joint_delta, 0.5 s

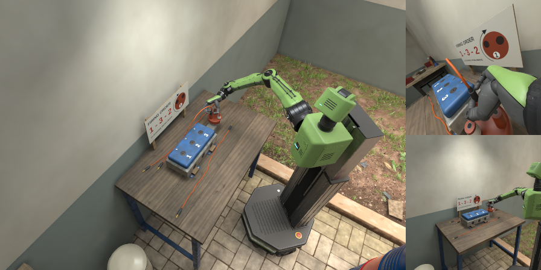R joints -29 83 70 49 137, 446 -492 158, 26 82 -51, 96 -28 5, 16, tips 17 25 107, 17 70 108, 6 43 74, -10 41 65. Torso joints 685. Base. Camera 766 610 1389, -15 -60 -78, -97 22 1

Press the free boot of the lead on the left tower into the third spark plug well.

R509503436553504501t500500500i500501500m500500500r500500500 B500500500
